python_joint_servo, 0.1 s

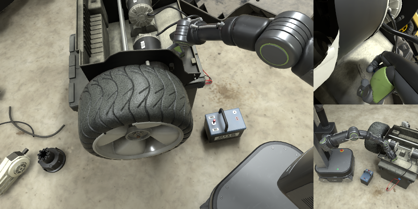R joints 113 -11 -1 57 -33 -36 57, 654 -117 367, -11 -8 -99, 91 -41 -7, 10, tips 19 33 97, 21 69 97, 6 50 70, -12 47 63, -26 44 57. Torso joints 267. Camera 172 295 1119, 42 -23 -88, -63 -77 -10
arm.servo_j([1.967, -0.200, -0.014, 0.987, -0.575, -0.622, 0.995])
arm.gripper.move(0.010)
arm.move_thumb(0.019, 0.033, 0.097)
arm.move_index(0.021, 0.069, 0.097)
arm.move_middle(0.006, 0.050, 0.070)
arm.move_ring(-0.012, 0.047, 0.063)
arm.move_little(-0.026, 0.044, 0.057)
torso.move(0.267)

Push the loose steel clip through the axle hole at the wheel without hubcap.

arm.servo_j([1.955, -0.198, -0.002, 0.967, -0.565, -0.637, 0.994])
arm.gripper.move(0.006)
arm.move_thumb(0.019, 0.036, 0.095)
arm.move_index(0.021, 0.067, 0.096)
arm.move_middle(0.007, 0.050, 0.067)
arm.move_ring(-0.012, 0.047, 0.061)
arm.move_little(-0.025, 0.044, 0.056)
